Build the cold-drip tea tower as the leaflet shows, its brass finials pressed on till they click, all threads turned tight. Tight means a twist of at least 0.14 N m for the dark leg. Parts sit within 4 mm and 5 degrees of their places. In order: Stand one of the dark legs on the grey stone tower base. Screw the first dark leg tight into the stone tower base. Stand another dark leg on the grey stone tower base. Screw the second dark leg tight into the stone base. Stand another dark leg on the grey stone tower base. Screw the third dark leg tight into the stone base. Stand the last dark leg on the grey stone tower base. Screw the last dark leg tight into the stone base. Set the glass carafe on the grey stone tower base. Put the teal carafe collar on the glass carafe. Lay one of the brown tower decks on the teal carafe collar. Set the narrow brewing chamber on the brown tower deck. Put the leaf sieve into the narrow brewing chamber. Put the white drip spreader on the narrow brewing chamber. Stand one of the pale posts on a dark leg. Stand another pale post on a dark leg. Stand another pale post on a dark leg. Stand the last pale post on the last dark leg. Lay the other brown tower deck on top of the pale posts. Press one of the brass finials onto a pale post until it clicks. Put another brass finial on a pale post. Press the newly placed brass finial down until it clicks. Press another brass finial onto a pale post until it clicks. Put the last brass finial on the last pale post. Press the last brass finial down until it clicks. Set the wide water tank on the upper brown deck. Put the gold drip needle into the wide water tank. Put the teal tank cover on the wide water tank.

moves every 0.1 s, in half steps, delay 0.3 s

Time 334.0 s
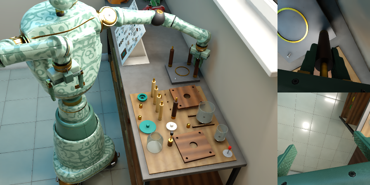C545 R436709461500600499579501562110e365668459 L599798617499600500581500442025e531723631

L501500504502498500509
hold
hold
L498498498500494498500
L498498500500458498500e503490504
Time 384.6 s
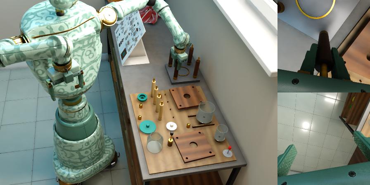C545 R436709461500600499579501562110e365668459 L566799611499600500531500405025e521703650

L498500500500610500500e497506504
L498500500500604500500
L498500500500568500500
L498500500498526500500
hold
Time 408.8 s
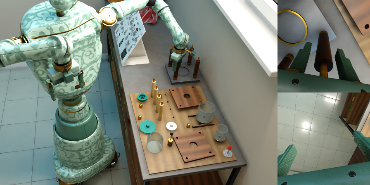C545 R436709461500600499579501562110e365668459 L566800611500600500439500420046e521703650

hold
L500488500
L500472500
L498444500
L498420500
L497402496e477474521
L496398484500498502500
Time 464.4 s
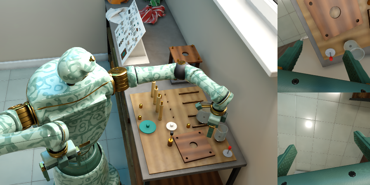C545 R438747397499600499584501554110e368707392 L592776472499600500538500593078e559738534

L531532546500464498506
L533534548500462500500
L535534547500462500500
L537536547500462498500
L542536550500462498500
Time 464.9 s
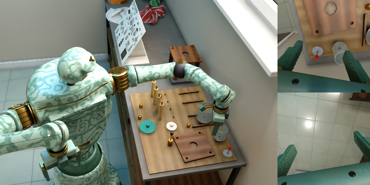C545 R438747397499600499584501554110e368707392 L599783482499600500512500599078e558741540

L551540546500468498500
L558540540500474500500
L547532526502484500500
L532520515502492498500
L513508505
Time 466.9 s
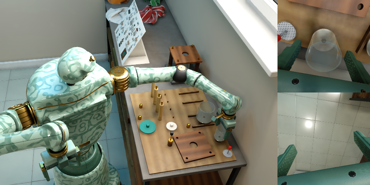C545 R438747397499600499584501554110e368707392 L617810496500600500474500597084e558748539

hold
hold
hold
hold
hold
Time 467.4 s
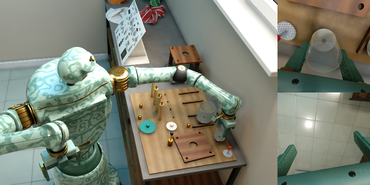C545 R438747397499600499584501554110e368707392 L617810496500600500474500597057e558748539

L498486500
L498472500
L491446498
L481426498
L468410495
L455404494
L448402489
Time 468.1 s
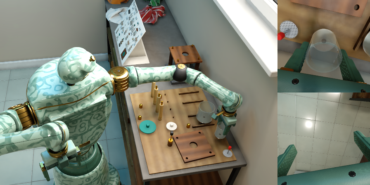C545 R438747397499600499584501554110e368707392 L615800496500600500474500597057e558746541

L444404490498500502500
L442404489
L444406490
Re500500500 L449412491e496468501
L455422492
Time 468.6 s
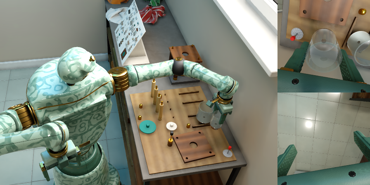C545 R438747397499600499584501554110e368707392 L602776494500600500474501597057e556741547

L466442493
L479464497
L489484498
hold
hold
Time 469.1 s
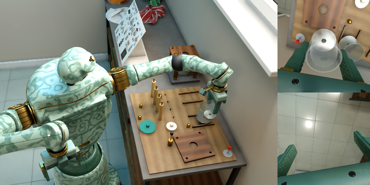C545 R438747397499600499584501554110e368707392 L593759492500600500474500597057e556734547

hold
hold
hold
L498498498
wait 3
B500500503
B498501512
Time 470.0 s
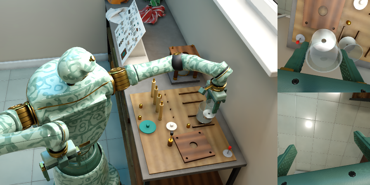C545 R438747397499600499584501554110e368707392 L592759491500600500474500597057e556734546

B495502526
B492504540
B490505553
B489505563
B487506570
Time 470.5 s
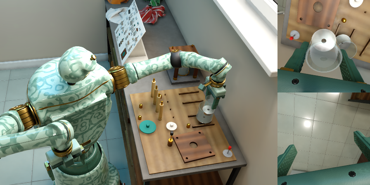C545 R446747400500600499580501560110e376707391 L593759505500600500468500595057e553734558

B486506575
B486506578
B486506578
B486507574
B487506568
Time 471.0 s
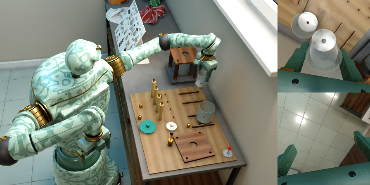C545 R471747418500600499563501578110e405707391 L587759556500600500445500584057e535734597

B489505559
B491504548
B494503535
B497502521
hold
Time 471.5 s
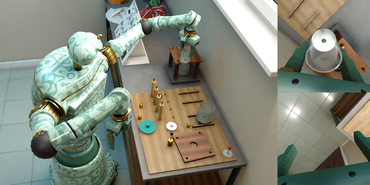C545 R489747439500600499543501590110e432707398 L571759601500600499428500569057e511734628

hold
hold
hold
hold
hold
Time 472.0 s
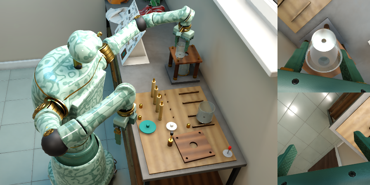C545 R492747443500600499540501592110e436707400 L567759607500600500425500566057e507734632

hold
L502498507
L505498519500498500500
L514498537500494500500e498494499
L522500555500492500500e499488497
L529504571501490498500
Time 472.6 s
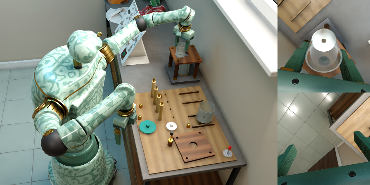C545 R492747443500600499540501592110e436707400 L568759608500600500425500566057e507734632

L535514577503488499500
L534524569503490499500
L531528553503492499500
L523524535
L516516521
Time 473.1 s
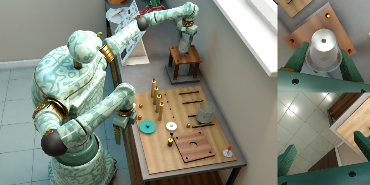C545 R492747443500600499540501592110e436707400 L576762625499600500419500559057e509733630

hold
L501500503
hold
hold
hold
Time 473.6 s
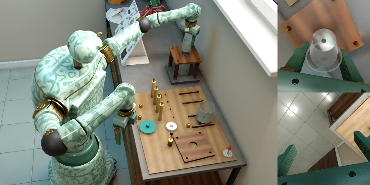C545 R492747443500600499540501592110e436707400 L580766630500600501418500557057e511734628

hold
L497496501
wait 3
L500500500
L499502502
L497504501
L497504501
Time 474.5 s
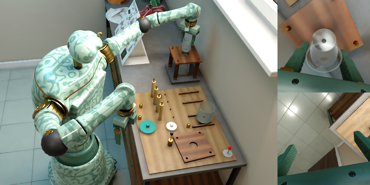C545 R492747443500600499540501592110e436707400 L580766631500600501418500557057e511734628

L498506499
L500506500
L500506500
L498508499
L498508499
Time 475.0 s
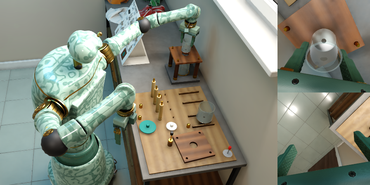C545 R492747443500600499540501592110e436707400 L580768631500600501418500557057e511735629

L498508499
L500508500
L499508502
L497508501
L498508499
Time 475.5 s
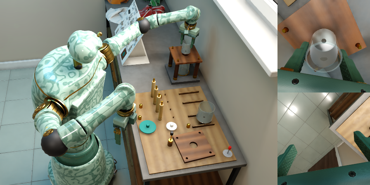C545 R492747443500600499540501592110e436707400 L580771631500600501418500557057e510736630

L498510499
L498510499
L500508500
L500504500
L498504499
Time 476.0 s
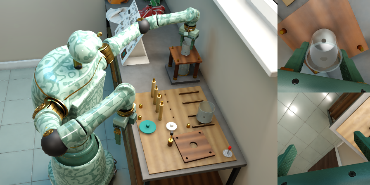C545 R492747443500600499540501592110e436707400 L580774631500600501418500557057e510737630

L498506499
L500498500
L499498502
hold
hold
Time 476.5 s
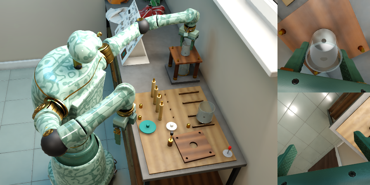C545 R492747443500600499540501592110e436707400 L580774631500600501418500557057e510737630

hold
L498498499
L498500499500498500519
hold
hold
hold
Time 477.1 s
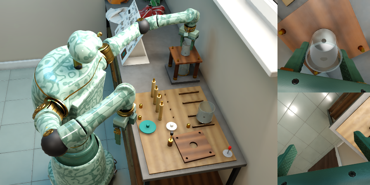C545 R492747443500600499540501592110e436707400 L580774631500600501418500557064e510737630

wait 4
Le500512500
Le502520501
Le503522499
Le503520499
Le503520499
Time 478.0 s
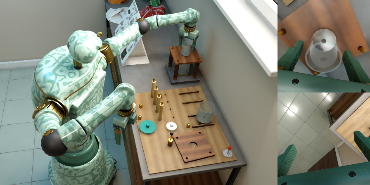C545 R492747443500600499540501592110e436707400 L580774631500600501418500557076e510738630

Le503520499
Le503522499
Le503522499
Le503522499
Le503522499
Le503522499
hold
hold
hold
hold
Le500512500
Le502516501
Le503520499
Le503520499
Le503520499
Le503520499
Le503520499
Le503520499
Le503520499
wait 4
Le499508502
Le502514501
Re502500501 L498500499e504522500
Le506528496
L497502501500500500500
Le503512497
hold
hold
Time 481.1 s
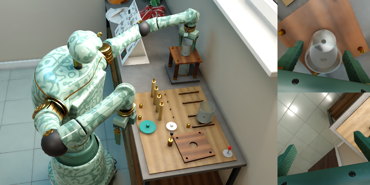C545 R492747443500600499540501592110e436707400 L580774631500600500418500557076e511742630

hold
R498496499 L499496502
R497486501e497488503 L497486501e498488499
R495470502e493472506 L497470501e496472499
R495454502499500497500e490458509 L496454500e498458495
R496444500e489450511 L496442500e498452493
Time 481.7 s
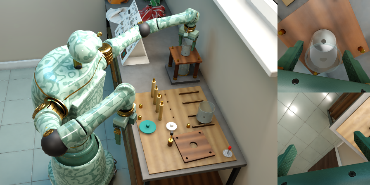C545 R492746443500600499540501592110e436706400 L580774631500600500418500557076e511742630

R498448499e491450512 L497448501e499452491
R500452500e491450512 L500452500e499452491
R501460498e494454510 L500460500500500500500e498456493
R500462500e495456509 L501460498e498456493
R501468498e497460507 L500466500e498458493
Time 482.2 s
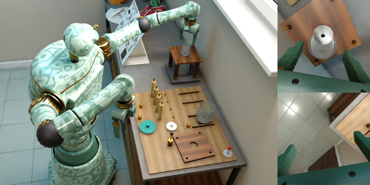C545 R491734443501600499540501592110e433694403 L579762631500600500418500557076e511730628

R503480499502500501500e499472504 L503480499e500472494
R503494499
L500502500
hold
R497496501498500499500
